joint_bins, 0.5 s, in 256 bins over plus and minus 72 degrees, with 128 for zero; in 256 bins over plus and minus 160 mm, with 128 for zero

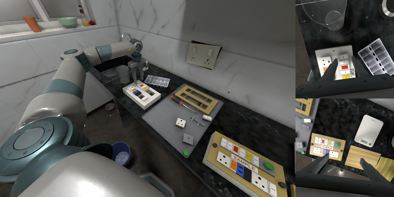R joints 107 70 -80 123 -70 109 -123, 440 -382 1090, 0 0 -100, 0 -100 0, 128. L joints 89 59 -87 85 -91 92 -77, 641 474 924, 1 0 -100, 98 -22 1, 57. Torso joints 658. Base. Camera 123 45 1386, 59 39 -71, 55 -84 0

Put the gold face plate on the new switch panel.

128 128 128 128 128 128 128 255 127 109 130 130 127 130 149 82 128 128 128 128
